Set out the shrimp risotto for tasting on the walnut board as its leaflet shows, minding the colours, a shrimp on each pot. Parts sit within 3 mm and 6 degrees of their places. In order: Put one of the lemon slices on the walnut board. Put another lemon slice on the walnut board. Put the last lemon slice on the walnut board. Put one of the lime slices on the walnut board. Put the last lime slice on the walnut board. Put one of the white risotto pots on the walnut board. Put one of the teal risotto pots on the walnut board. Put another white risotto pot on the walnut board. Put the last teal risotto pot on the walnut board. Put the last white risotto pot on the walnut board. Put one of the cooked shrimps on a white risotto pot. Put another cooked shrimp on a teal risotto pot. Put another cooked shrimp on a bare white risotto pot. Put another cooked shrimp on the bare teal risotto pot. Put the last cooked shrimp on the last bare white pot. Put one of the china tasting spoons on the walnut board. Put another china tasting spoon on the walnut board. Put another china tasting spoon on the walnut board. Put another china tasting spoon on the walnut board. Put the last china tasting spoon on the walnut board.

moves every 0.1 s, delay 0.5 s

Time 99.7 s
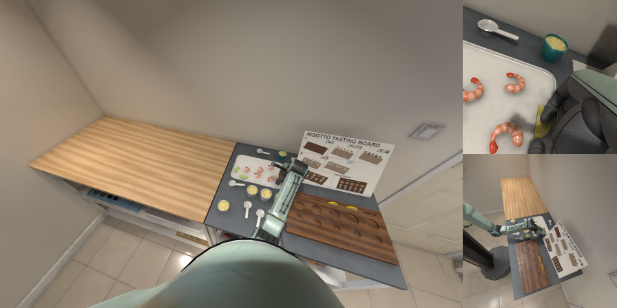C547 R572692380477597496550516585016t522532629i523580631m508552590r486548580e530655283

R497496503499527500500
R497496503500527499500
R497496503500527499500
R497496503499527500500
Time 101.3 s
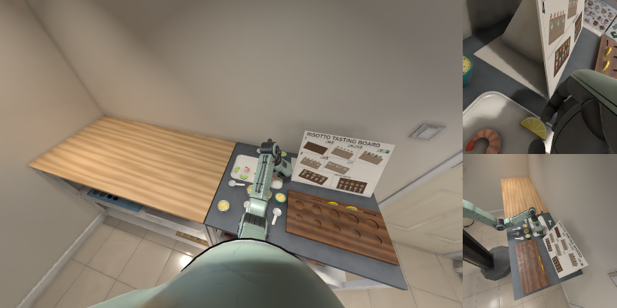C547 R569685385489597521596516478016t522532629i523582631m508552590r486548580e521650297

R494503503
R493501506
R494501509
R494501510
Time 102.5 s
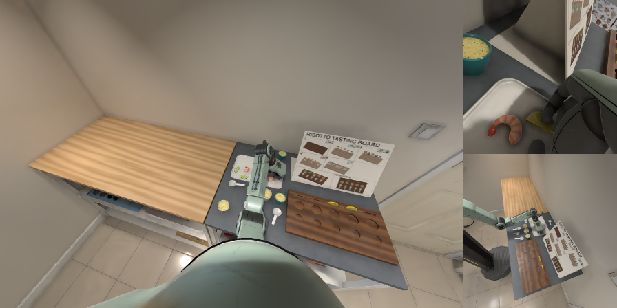C547 R564692390489597520596516479016t522532629i523580630m508552590r486548580e519648299

R502492496499501496500
R503485492498503492500
R504489488497505489500
R505499487496506488500i500499499
R503502492497504492500
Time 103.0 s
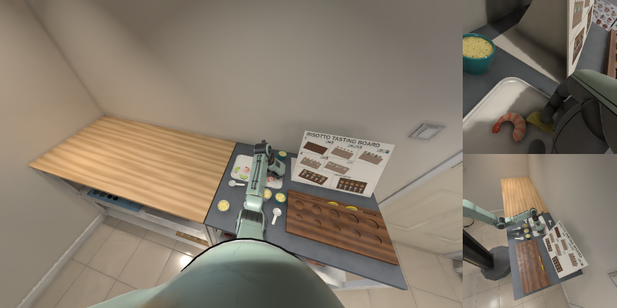C547 R563692391489597521596516479016t522532629i523580630m508552590r486548580e518648300

R501501498
hold
hold
R507504507501493500500
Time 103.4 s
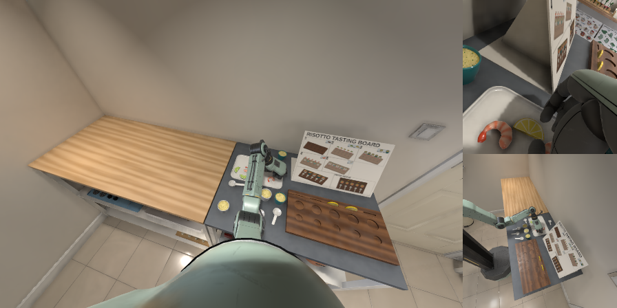C547 R565688387503598517596502473016t522532629i523581631m508552590r486548580e516649299

R512509514501487500500
R509511510500491500500
R504509504500497500500
R500507500
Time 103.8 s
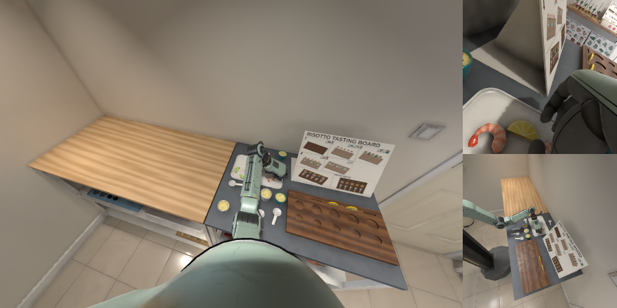C547 R566689385508598515596497471016t522532629i523580630m508552590r486548580e515650298

R499505500
hold
hold
hold
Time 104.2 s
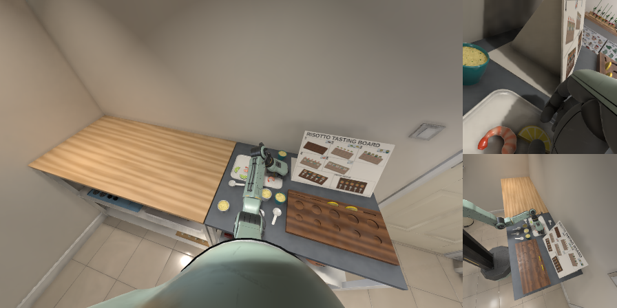C547 R569693389506599516598497483016t522532629i523580630m508552590r486548580e516650298

Rt500503500i500497500
Rt500505500i500495500
hold
Rt500503500i501495500
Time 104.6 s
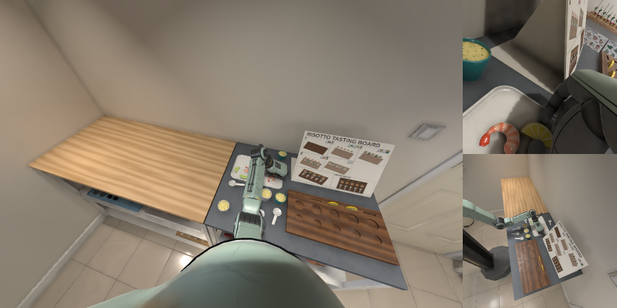C547 R570694390506598517598497483016t522532629i523580630m508552590r486548580e517650298

Rt500499500i500500501
Rt500499499i500498499m500500499r500500499
Rt500501498i500497498m500499496r500500496
hold
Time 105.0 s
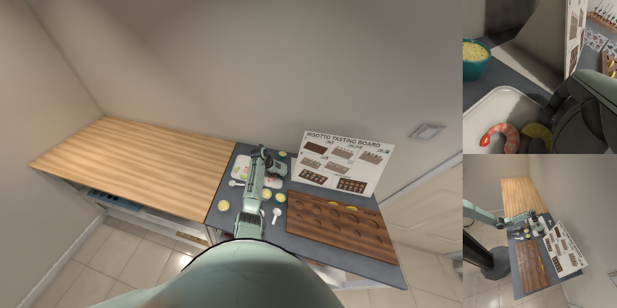C547 R570694390506598517598497483011t522535629i523577630m508552590r486548580e517650298

R500497500t500503499i500497499m500500496r500500496
R500491500m500500496r500500497
R501482499m500500496r500500497
R501473498500499500500t500501500m500500496r500501497
R504472489500495500500i500498500m500501498
R510478475500489500500r500501499
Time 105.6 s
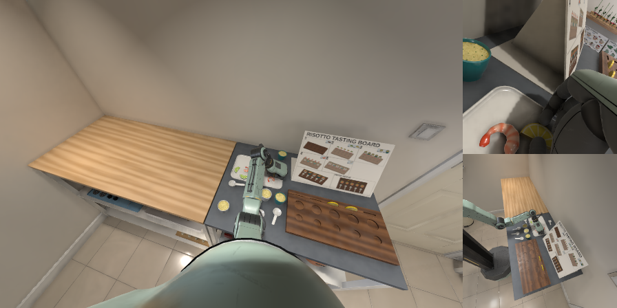C547 R569694390506598517598497483009t522535628i524575630m508552587r486548577e517650298

R514486464499485500500
R517493458499483500500t500503499i500496499
R519500454499481500500
R519503453500480500500i501496498m500500499r500501499
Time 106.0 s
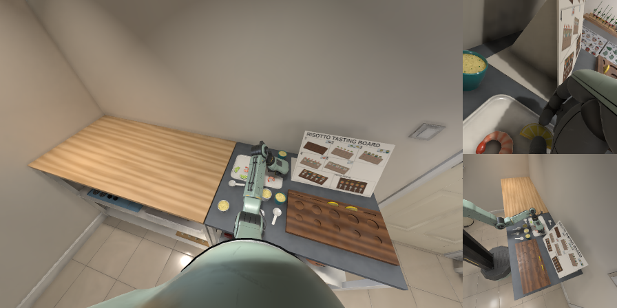C547 R570687389506598517599497483008t522536628i524575630m508552582r486549573e517649298

R518504454500480500500t501504498i501495498m500501498
R518504454500481500500r500501498
R519503454500481499500m500500498
R519503454499480499500m500500499
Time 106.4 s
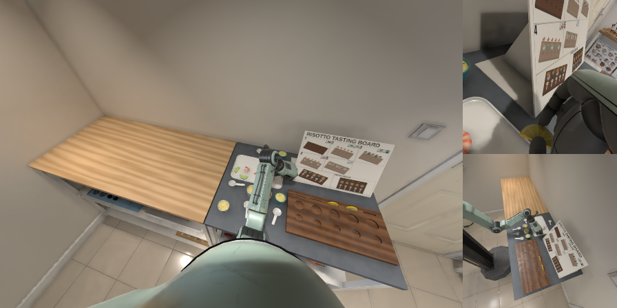C547 R575680375502599517600497504009t522536629i524574631m508553581r486550572e518657284

R518504454499481500500
R518504455500481500500
R518503456500481499500
R518503457499482499500
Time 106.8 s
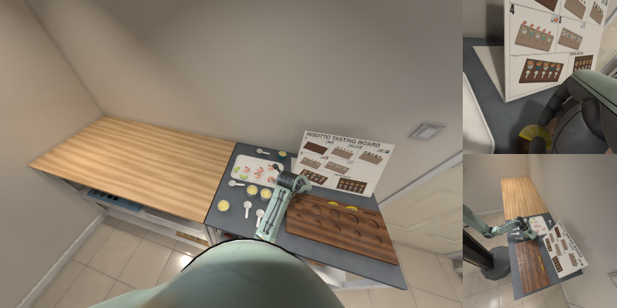C547 R583681354497599517594497535009t522536629i524574631m508554579r486551571e518664264

R517504457499482500500
R518503456499481500500
R519503454499480500500
R519504454499480500500
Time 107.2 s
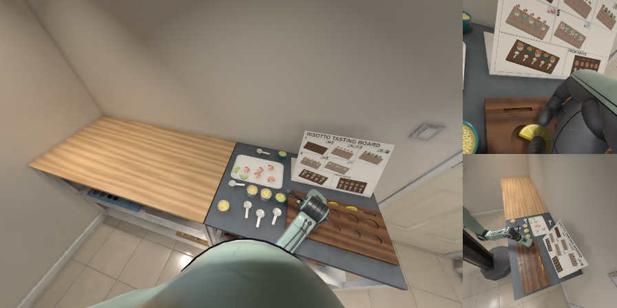C547 R591683334493599515579497561009t523536629i524574631m508553578r486551570e516666253

R518504456499481500500
R514505465499485500500
R509506477499490500500
R504505489499495500500
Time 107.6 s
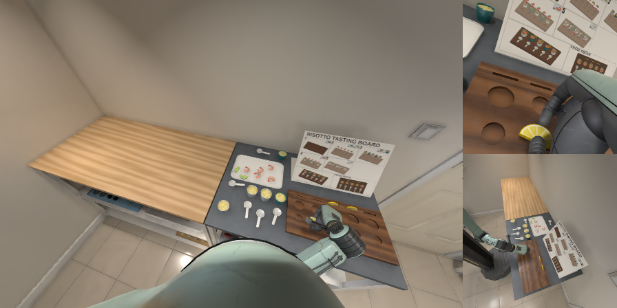C547 R599684314490599512558496581009t523536629i524574631m508553578r486551570e519666249

R501502497499498500500
Rt500503499i501496498
Rt499502499i500497498m500500501r500500501
R500501500m500500502r500499502
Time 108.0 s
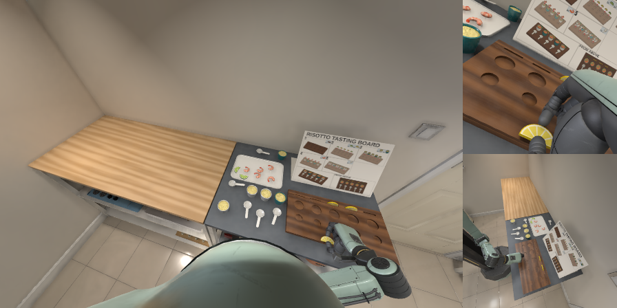C547 R606686295488599510534495594009t523536629i524574631m508553578r486551570e529664247

R500506500500501496500t500502499i500497499m500499503
R500511501501501492500r500499502
R499510501506501489500
R499506500511501488500
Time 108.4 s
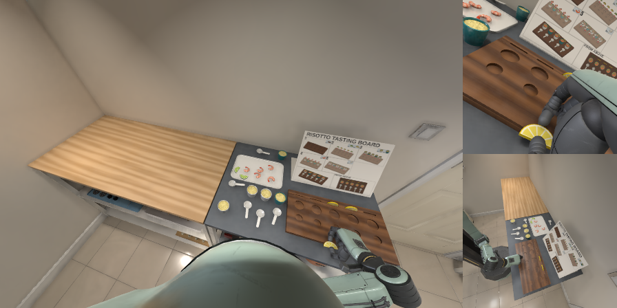C547 R608687292488599508529495596009t523536629i524574631m508553578r486551570e531663246

R499505500514501490500
R500505501515500493500
R501504502512500496500
R501503503507501498500i500499500m500500501r500500501
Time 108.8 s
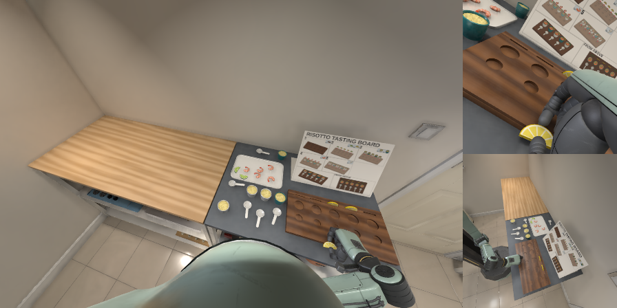C547 R608690292494599509529493595008t522536629i524574631m508553581r486550572e527664246

R501501504
R501500505501500500500m500500502
R501500503t500502500i500499500
hold
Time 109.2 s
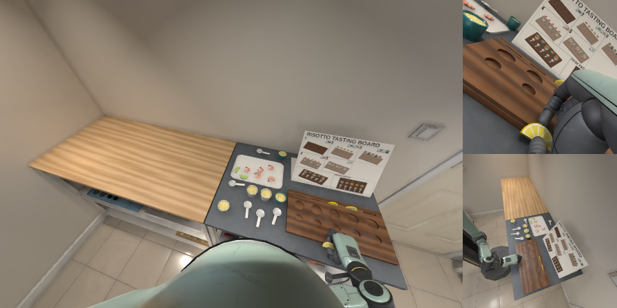C547 R609691293508596528527471592008t522535629i524573630m508552581r486550572e517666243

Rr500500501
Ri500498500
Rt500502499
hold
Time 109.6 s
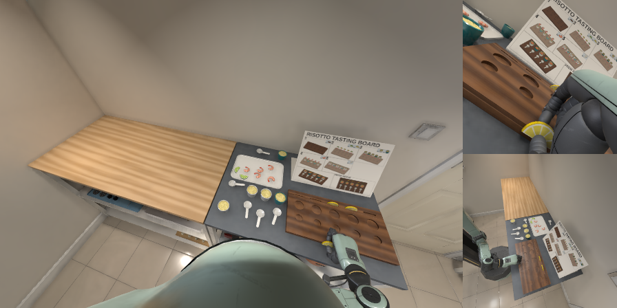C547 R609691295510593534527464589006t523537628i524572630m508552582r486550573e516666243

Rt500504499i501497499m500500499r500500499
hold
R499501499t500504499m500500498r500500498
Rt500504499i500498500
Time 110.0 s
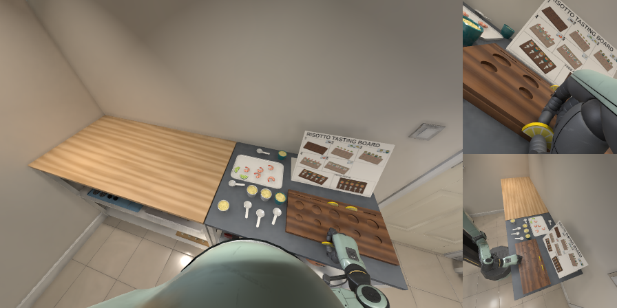C547 R609691295510593534527464589005t523538629i524571630m508552583r486550574e516666243

R500500499i500498500
R500500499t500503499
R500500499498500500500t500503499i500498500
R500499499495500501500t500503499i500498500
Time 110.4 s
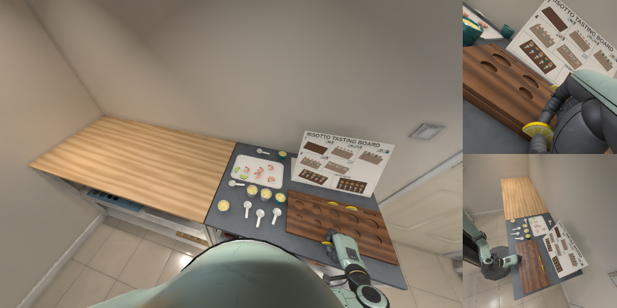C547 R609691295510593534527464589002t523539629i525569630m508552583r486550574e516666243

R500498499491500503500t500502500m500501499r500501499
R499496500488500504500
R500495500488500504500t500502500i500498500
R500493500490499503500
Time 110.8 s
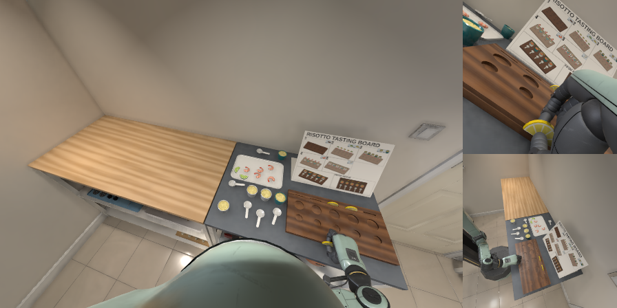C547 R609691294510593534527464589000t522541628i525567629m508552581r486550572e515666243

R500495500493500502500t500501500i500499500
Rt500502499i500498499
R500499500
hold
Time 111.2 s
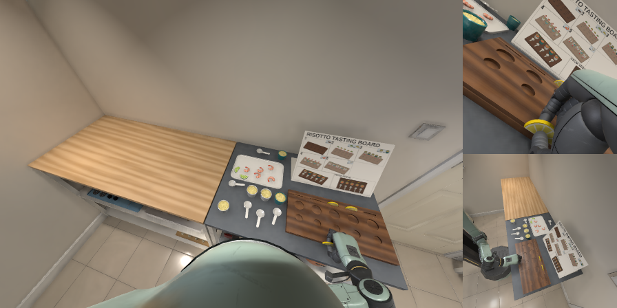C547 R608691293507597522529477593000t522543628i525566630m508553580r486550571e518666244

hold
R502500504501500501500
R503501510502500502500m500500501
R503502511502500502500
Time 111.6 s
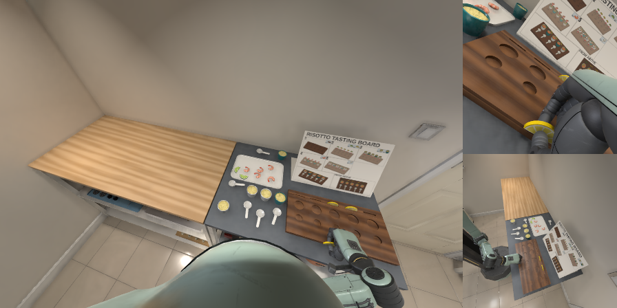C547 R608689293503599512529488595000t522543628i525566630m508553580r486551571e522665245

R502502508
R501502504
R500503501
hold
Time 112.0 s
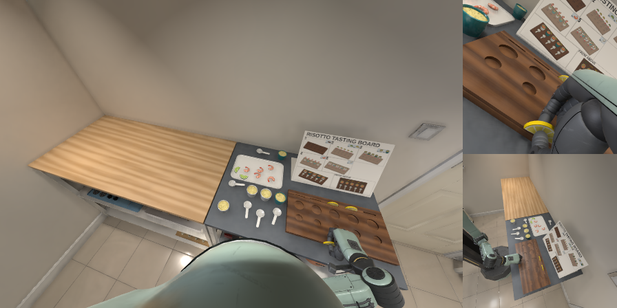C547 R609689294503599513529487595000t522544628i525565630m508553580r486551571e523665245

hold
hold
Rt500501500i500499500
Rt500499500i500501500
